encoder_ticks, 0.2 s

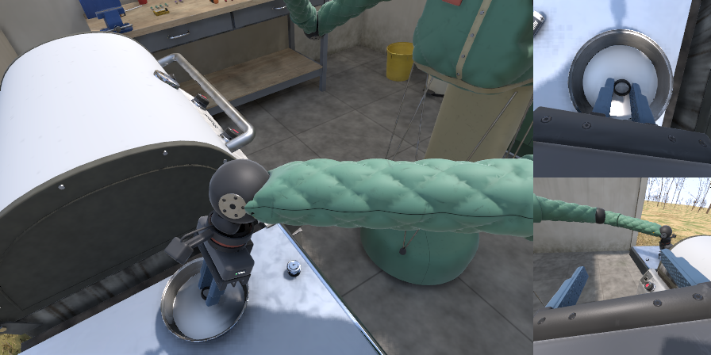R joints 4 55 18 141 -59 52 -49, 496 -252 1246, 27 96 -7, 92 -23 32, 110. L joints 81 36 -85 76 -115 67 43, 1035 248 963, 44 0 -90, 0 -100 0, 25. Torso joints 699. Camera 1035 540 1456, -30 -66 -69, -87 49 -9
2091,2674,2247,3657,1382,2639,1489,110,2972,2463,1078,2909,743,2814,2540,25,699

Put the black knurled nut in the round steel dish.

2091,2674,2248,3657,1382,2640,1489,110,2963,2457,1077,2896,738,2802,2536,0,699
